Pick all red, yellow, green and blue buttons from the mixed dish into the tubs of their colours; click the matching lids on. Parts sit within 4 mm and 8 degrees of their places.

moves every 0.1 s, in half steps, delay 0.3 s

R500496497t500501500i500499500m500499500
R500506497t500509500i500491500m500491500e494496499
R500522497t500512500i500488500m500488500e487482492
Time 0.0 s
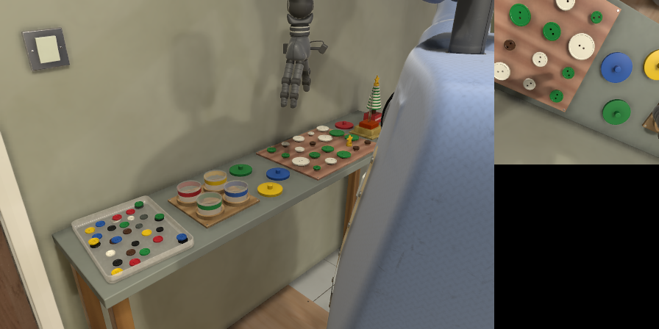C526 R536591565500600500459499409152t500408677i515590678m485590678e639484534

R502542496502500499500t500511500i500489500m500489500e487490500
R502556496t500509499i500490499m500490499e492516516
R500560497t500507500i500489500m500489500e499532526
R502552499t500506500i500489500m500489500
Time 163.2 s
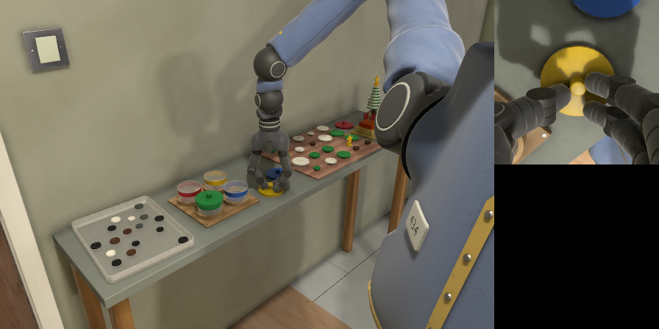C526 R511646518500600500599500490011t500483677i515517678m485517678e593488530

Rt500499500m500495500
Rm500495500
R500510497t500501500i500499500m500499500
R500506497t500505499i500496499m500497499
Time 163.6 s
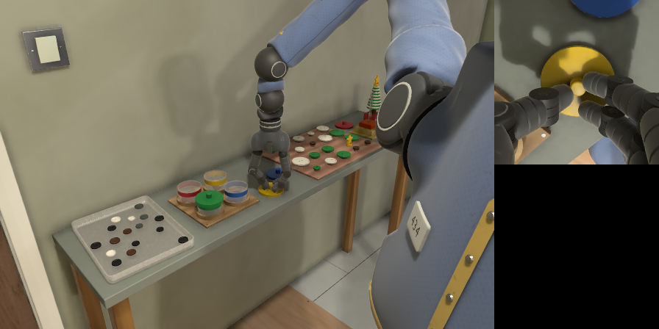C526 R512646518500600500599501490005t500486676i515515678m485512678e593488530

R500498497t500510496i500492497m500494497
R500484497t500511496i500490497m500492497
R500466497
R502456496i500489496
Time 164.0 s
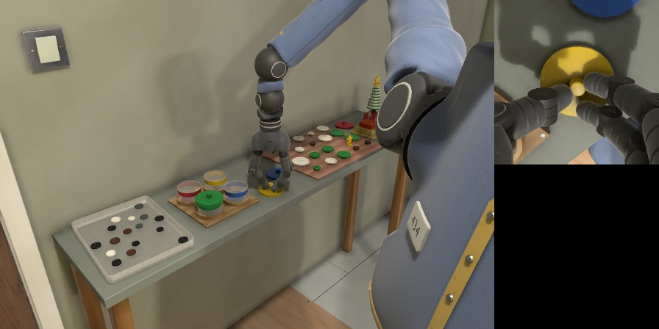C526 R512646518500600500599500490005t500485676i515516678m485510678e593489530

R502470496
Ri500488496
hold
hold
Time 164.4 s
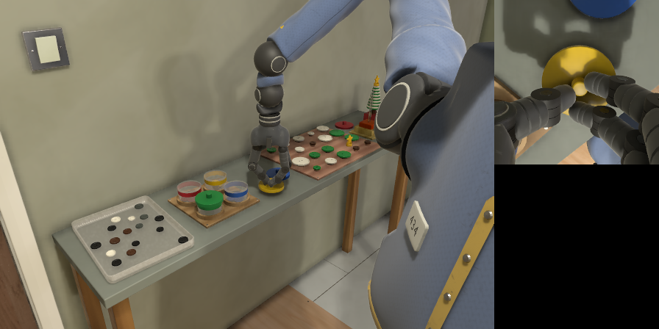C526 R512640518500600500599500490000t500488676i515516678m485503675e596485527

hold
R498478497
R489460498
R468446501
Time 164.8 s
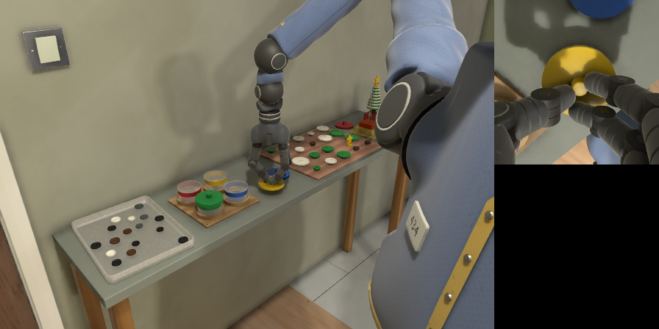C526 R512640518500600500599500490000t500487676i515516678m485503675e596485527

R447444502
R425454503
R409468505
R402480506
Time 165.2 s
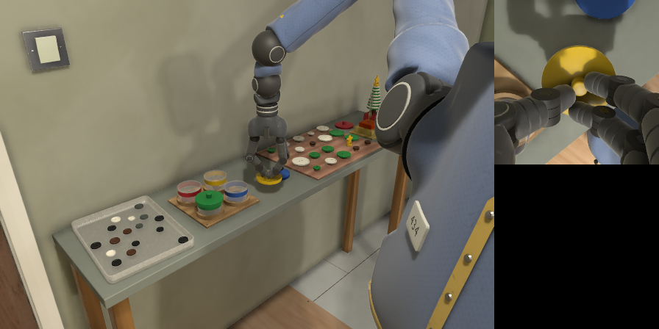C526 R507632518500600500599500490000t500487676i515516678m485503675e594482525

R401488504
R405496503
R414502502
R434512502
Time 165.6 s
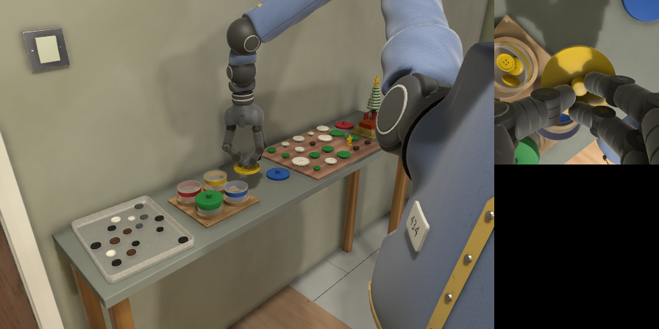C526 R488626519501600500599499490000t500487676i515516678m485503675e580486530

R453522500
R476524501
R490518500
R500508497
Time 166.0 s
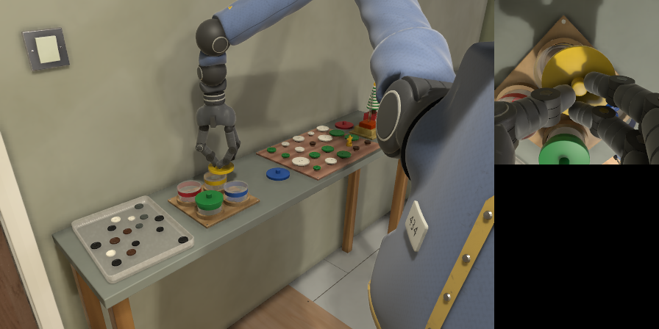C526 R473627520501600500599499490000t500487676i515516678m485503675e569492533

hold
hold
hold
R500498500
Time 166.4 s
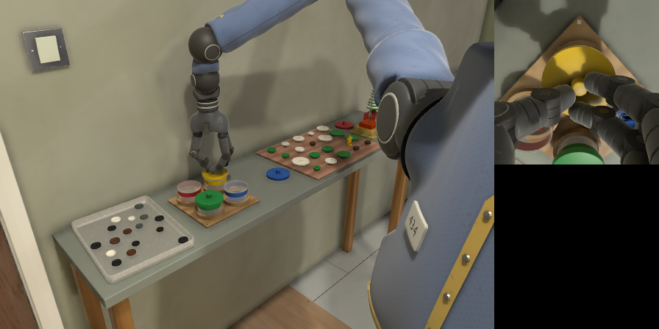C526 R469632520500600500600500490000t500487676i515516678m485503675e565496535

R498500501i500487495
R498504501
R502506499
R502508499
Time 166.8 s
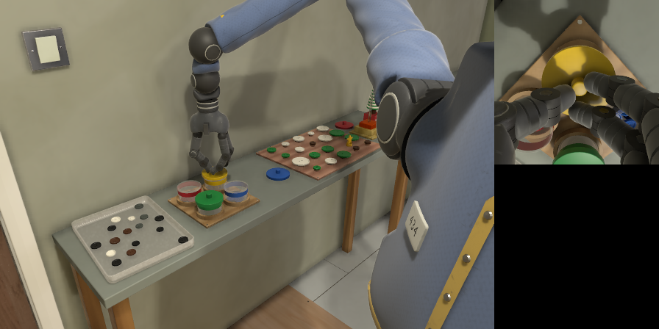C526 R469632520500600500600500490000t500487676i515516678m485503675e565496535

R503510498
R502508499
R502510499
R502512499
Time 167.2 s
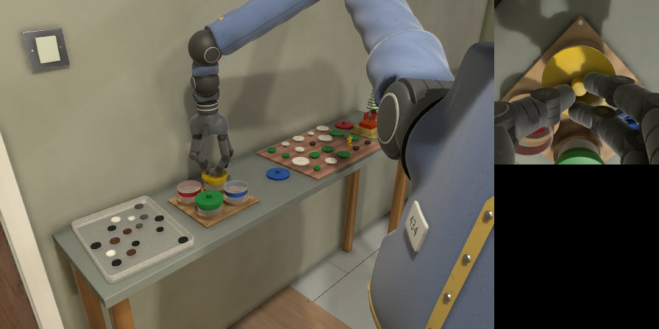C526 R469634521501600500600499490000t500487676i515516678m485503675e564497536

R502516499
R502518499t500510496i500489497
R502520499498500501500
hold
